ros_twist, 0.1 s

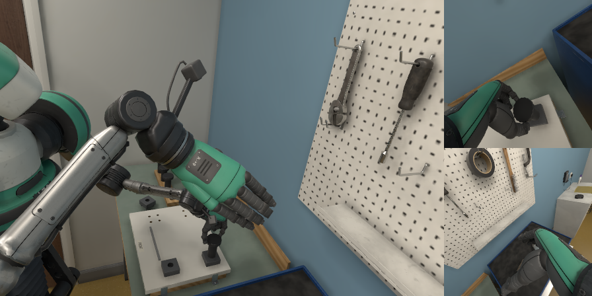R 535 -109 575, 34 66 -67, 82 -56 -13, 96, tips 15 -12 123, 21 106 124, 4 106 125, -13 107 122, -28 104 102. L 494 272 108, -1 -1 -100, -75 -66 2, 33, tips 16 -12 124, 15 -76 125, 6 -43 74, -10 -40 66, -21 -39 59. Base. Camera 510 -544 852, -3 90 -44, 99 8 11

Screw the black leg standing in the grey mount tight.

right_twist: {linear: {x: 0.000, y: 0.000, z: 0.000}, angular: {x: 0.00, y: 0.00, z: 0.00}}
right_gripper: {position: 0.096}
right_thumb: {thumb_x: 0.000, thumb_y: 0.000, thumb_z: 0.000}
right_index: {index_x: 0.000, index_y: 0.000, index_z: 0.000}
right_middle: {middle_x: 0.000, middle_y: 0.000, middle_z: 0.000}
right_ring: {ring_x: 0.000, ring_y: 0.000, ring_z: 0.000}
right_little: {little_x: 0.000, little_y: 0.000, little_z: 0.000}
left_twist: {linear: {x: 0.009, y: -0.003, z: -0.001}, angular: {x: 0.03, y: -0.04, z: -2.02}}
left_gripper: {position: 0.015}
left_thumb: {thumb_x: -0.001, thumb_y: -0.043, thumb_z: -0.010}
left_index: {index_x: 0.003, index_y: 0.051, index_z: -0.013}
left_middle: {middle_x: 0.000, middle_y: 0.000, middle_z: 0.000}
left_ring: {ring_x: 0.000, ring_y: 0.000, ring_z: 0.000}
left_little: {little_x: 0.000, little_y: 0.000, little_z: 0.000}
cmd_vel: {linear: {x: 0.000, y: 0.000}, angular: {z: 0.00}}
